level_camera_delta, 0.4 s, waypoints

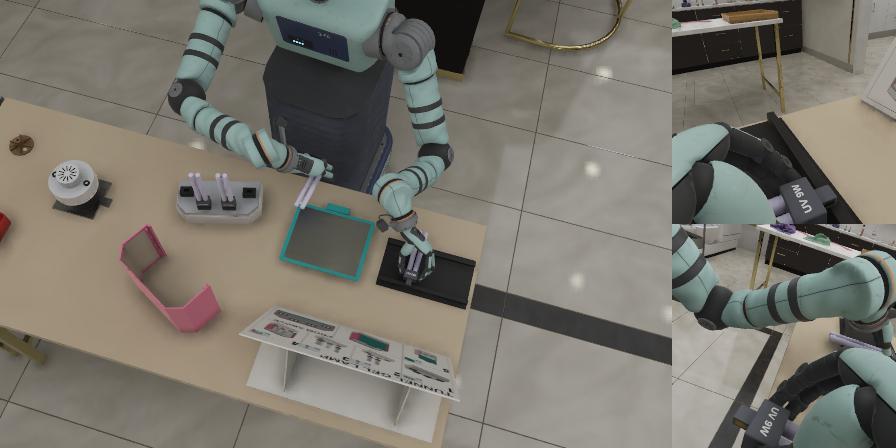R -8 1320 806, 20 88 42, 91 -1 -42, 27, tips 12 20 104, 19 59 105, 5 59 105. L 215 1383 556, -20 77 -61, -95 -1 30, 29, tips 13 -17 104, 20 -59 105, 6 -59 105. Base. Camera 1406, 2 90 44, 100 -2 0

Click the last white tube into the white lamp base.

R491494500496499501485t501519495i499491498m500490497 L500480499500501499483t501479495i499510498m499511497 B500499500
